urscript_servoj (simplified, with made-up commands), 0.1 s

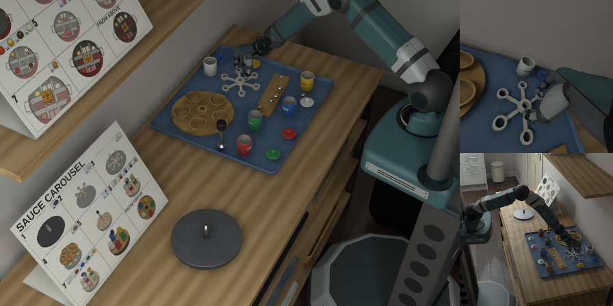R joints 8 58 85 -2 16, 729 -73 53, 7 16 -98, 93 -36 0, 27, tips 15 18 124, 15 76 125, 6 43 74. Torso joints 666. Base. Camera -294 1330 1473, 42 -55 -73, -79 -61 0
servoj([0.1444, 1.0132, 1.4879, -0.0282, 0.2839])
rq_move(183)
set_thumb([0.015, 0.018, 0.124])
set_index([0.015, 0.076, 0.125])
set_middle([0.006, 0.043, 0.074])
set_torso([0.666])
set_base([0.000, 0.000, 0.0000])

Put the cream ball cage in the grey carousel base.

servoj([0.1406, 1.0434, 1.4731, -0.0436, 0.2801])
rq_move(184)
set_thumb([0.015, 0.017, 0.124])
set_index([0.015, 0.075, 0.125])
set_base([0.000, 0.000, 0.0003])
